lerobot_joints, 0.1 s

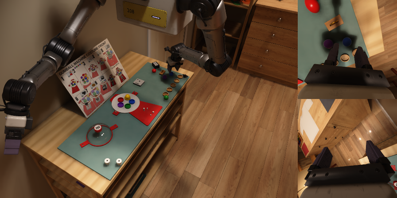R joints 49 9 -37 68 20 -68 65, 731 -109 373, 62 11 -78, -40 -80 -44, 94. L joints -21 15 -110 85 -22 -64 -11, -277 -6 76, -15 -20 -97, -80 59 0, 46. Torso joints 698. Base. Camera 888 495 999, -62 -37 -69, -51 86 0
{"right_j1.pos": 49.0, "right_j2.pos": 9.3, "right_j3.pos": -37.1, "right_j4.pos": 67.7, "right_j5.pos": 20.3, "right_j6.pos": -68.0, "right_j7.pos": 65.0, "right_grip.pos": 100, "left_j1.pos": -20.8, "left_j2.pos": 15.4, "left_j3.pos": -109.5, "left_j4.pos": 84.9, "left_j5.pos": -22.0, "left_j6.pos": -64.2, "left_j7.pos": -11.5, "left_grip.pos": 48, "t1.pos": 697.6, "forward.pos": 0.0, "left.pos": 0.0, "turn_left.pos": 0.0}

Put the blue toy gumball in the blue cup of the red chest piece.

{"right_j1.pos": 49.0, "right_j2.pos": 9.3, "right_j3.pos": -37.1, "right_j4.pos": 67.6, "right_j5.pos": 20.3, "right_j6.pos": -68.0, "right_j7.pos": 65.0, "right_grip.pos": 100, "left_j1.pos": -20.8, "left_j2.pos": 14.5, "left_j3.pos": -109.2, "left_j4.pos": 82.6, "left_j5.pos": -21.9, "left_j6.pos": -62.7, "left_j7.pos": -11.2, "left_grip.pos": 48, "t1.pos": 697.6, "forward.pos": 0.0, "left.pos": 0.0, "turn_left.pos": 0.0}
